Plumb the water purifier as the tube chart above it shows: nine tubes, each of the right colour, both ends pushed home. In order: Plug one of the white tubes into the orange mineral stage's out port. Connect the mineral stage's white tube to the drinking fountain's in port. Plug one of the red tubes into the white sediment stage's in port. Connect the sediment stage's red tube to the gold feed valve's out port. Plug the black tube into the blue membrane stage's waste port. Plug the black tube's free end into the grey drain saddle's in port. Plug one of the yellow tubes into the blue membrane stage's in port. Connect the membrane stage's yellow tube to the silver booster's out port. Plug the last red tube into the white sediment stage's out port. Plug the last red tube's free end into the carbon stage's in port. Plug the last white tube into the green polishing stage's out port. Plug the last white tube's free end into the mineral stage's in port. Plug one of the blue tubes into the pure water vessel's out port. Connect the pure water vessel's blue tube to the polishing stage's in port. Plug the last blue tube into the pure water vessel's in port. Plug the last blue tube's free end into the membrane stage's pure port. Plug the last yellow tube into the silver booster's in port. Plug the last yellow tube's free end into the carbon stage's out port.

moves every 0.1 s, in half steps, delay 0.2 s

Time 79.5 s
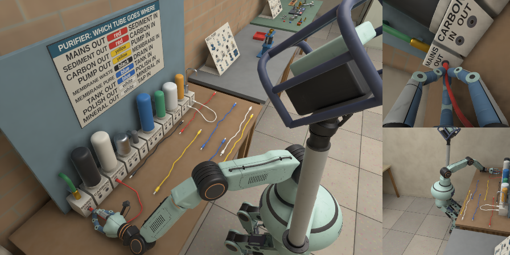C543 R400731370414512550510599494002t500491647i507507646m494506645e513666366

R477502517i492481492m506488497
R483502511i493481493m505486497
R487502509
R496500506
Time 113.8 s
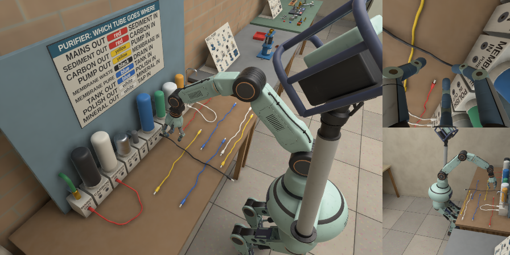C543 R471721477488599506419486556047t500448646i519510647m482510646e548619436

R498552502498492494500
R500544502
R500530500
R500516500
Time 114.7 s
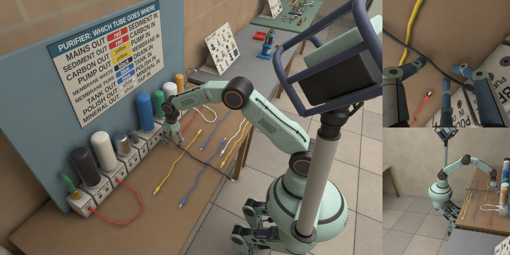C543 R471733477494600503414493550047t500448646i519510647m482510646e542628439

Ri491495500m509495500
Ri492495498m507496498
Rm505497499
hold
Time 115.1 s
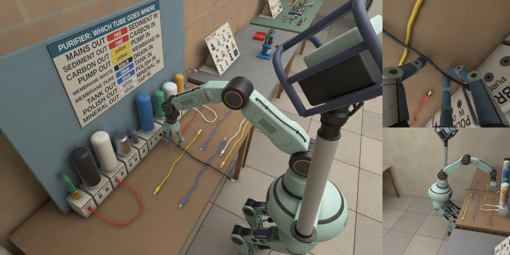C543 R471733477494600503414493550034t500448646i510506647m490506647e542628439

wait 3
R506494492498502498500
R515484483496506496500
R528472470494512492500
R538466458493514490500
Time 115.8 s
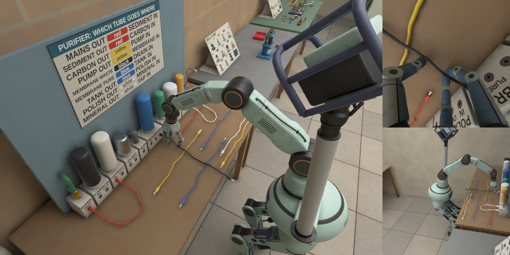C543 R471733477495600503414494551029t500448646i507503646m493503646e542628439

R549462451491514487500
R559468445491512485500i498498499
R574476436491508487500
R584484429491504487500
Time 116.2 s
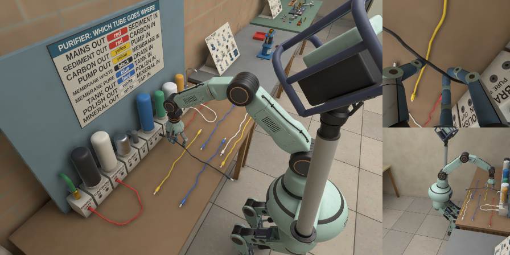C543 R481725467503600497420504560031t500448646i508506647m493504646e548618434

R592490427491502487500
R592494427493500490500
R594494425491500489500
R592494427489500487500
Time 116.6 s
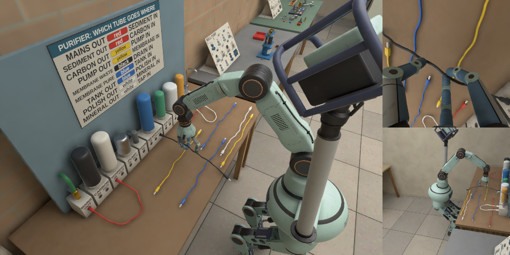C543 R499722452511599491423514562031t500448646i507506647m493505647e558606428

R584502435487498481500
R577512440481498475500
R569518446476500469500
R559520453472500464500
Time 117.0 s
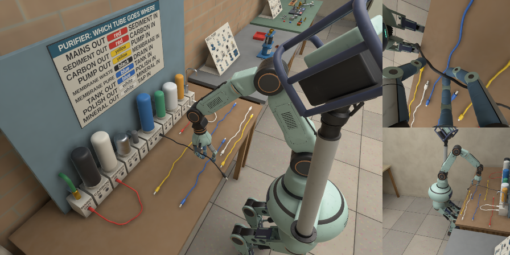C543 R519722436521596484424527559029t500448646i507504646m493504646e564601424

R548520463468500458500
R534518472465500454500
R525516479461500450500
R519516485461500450500
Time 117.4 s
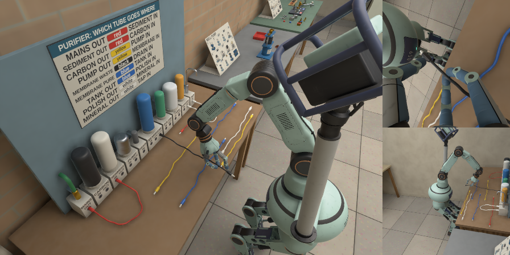C543 R531725427542585467434553552029t500448646i507504646m493504646e558606427

R515512489468500462500
R510508493477502475500
R506504496489502485500
hold
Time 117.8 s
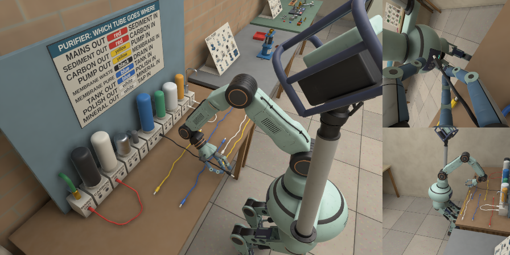C543 R536727422567552447459586532029t500448646i507504646m493504646e542626435

hold
hold
Rt500511500i497499498m503499498
Rt500517502
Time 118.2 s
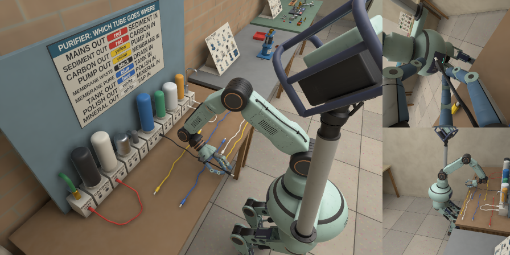C543 R537727422569547445463588529029t500448646i507504646m493504646e541628436

Rt500512504m503499498
Rt500512503
Rt500516501
Rt500519498i498499499
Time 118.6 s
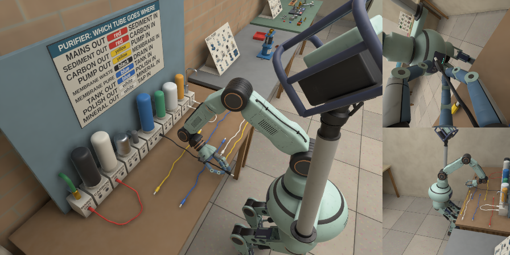C543 R537727422569547445463588529019t500462649i506503645m494503645e541628436

Rt500520497
Rt500520495
Rt500520494
Rt500522491
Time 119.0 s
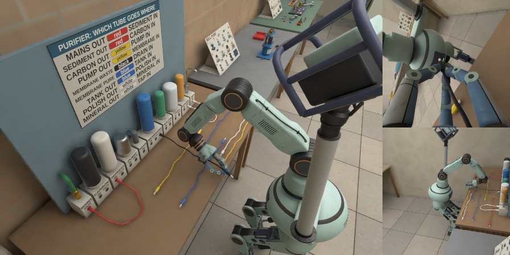C543 R537727422569547445463588529004t500484648i506503645m494503645e541628436

Rt500524487
Rt500527483
Rt500528479i497491498m503493497
Rt500527480i496486497m505489496
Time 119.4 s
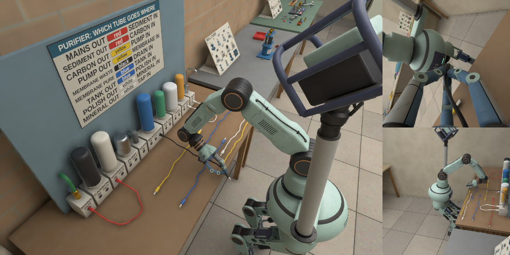C543 R537727422569547445463588529002t500491648i505508645m494507646e541628436

R496494498508504504500t500525481i496482496m507484494
R488488495519508511500m506482494
R478476493535518520500i496482496m507481492
R470464492549530527500
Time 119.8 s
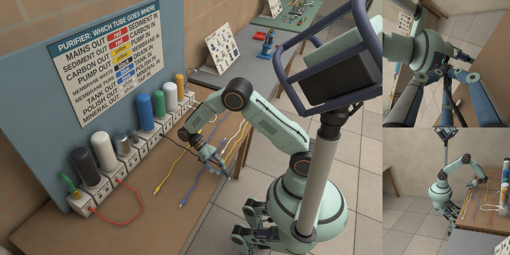C543 R536727422567551446462586534001t500491648i506506645m494505646e543624434

R465458490554542533500
R461456488554550537500t500509495i498498498m502499498
R459454488550556537500t500515491
R459454488542562538500t500521486
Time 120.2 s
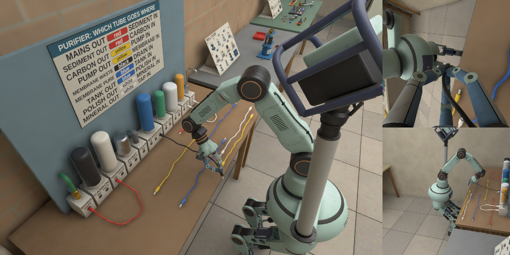C543 R528720420541580456460558571001t500489648i506504646m494503646e561603425

R459458490534566538500t500525482i497495498m503497498
R459460490528568540500t500528479i495491496m505494496
R456466492520568541500t500528479i493487495m507490495
R452474495512566541500i493484494m508487494
